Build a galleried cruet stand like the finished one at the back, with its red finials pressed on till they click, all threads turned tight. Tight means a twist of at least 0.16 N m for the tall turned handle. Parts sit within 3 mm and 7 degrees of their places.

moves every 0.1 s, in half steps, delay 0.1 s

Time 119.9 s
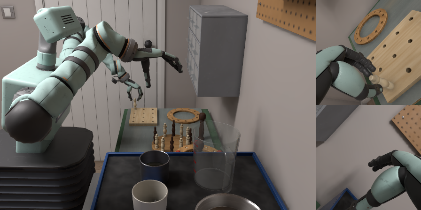C523 R506564457542590508588457517080t513490603i518589604m503590605e434567391 L468654634500600500400500499025t513479604i520442605m506442605e396556642

hold
L499496497
hold
hold
L499498497
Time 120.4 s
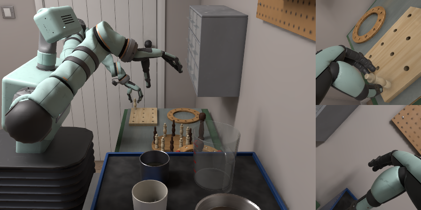C523 R506564457542590508588457517080t513490603i518589604m503590605e434567391 L469655634500600500400500499025t513479604i520442605m506442605e396557642

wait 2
Lt500499500i500501500m500501500
Lt500495500i500505500m500505500
hold
Li500505500m500505500
Lt500496500i500505500m500505500
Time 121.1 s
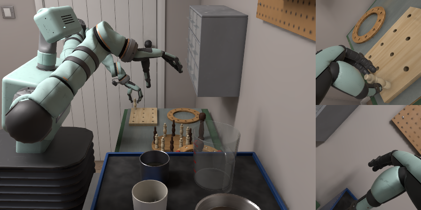C523 R506564457542590508588457517080t513490603i518589604m503590605e434567391 L469655634500600500400500499017t513475604i520446605m506446605e396557642

Lt500496500i500505500m500505500
hold
Lt500498499i499501499m500501499
Lt500494498i499502499m499503498
Lt501490496i499503498m499505497
